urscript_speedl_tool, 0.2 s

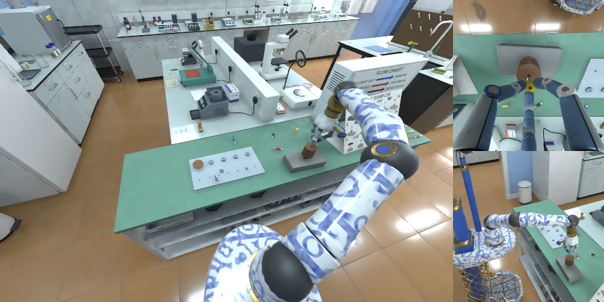R 426 545 574, -1 100 6, -97 -2 24, 13, tips 0 -13 146, 17 8 147, -10 7 146. Base. Camera 732, 0 74 67, 100 0 0

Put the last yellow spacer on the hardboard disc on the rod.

speedl(in_tool([-0.009, -0.007, 0.026, -0.03, 0.03, 0.00]), a=5)
rq_move(254)
set_thumb([0.000, 0.000, 0.000])
set_index([0.000, 0.000, 0.000])
set_middle([0.000, 0.000, 0.000])
set_base([0.000, 0.000, 0.00])
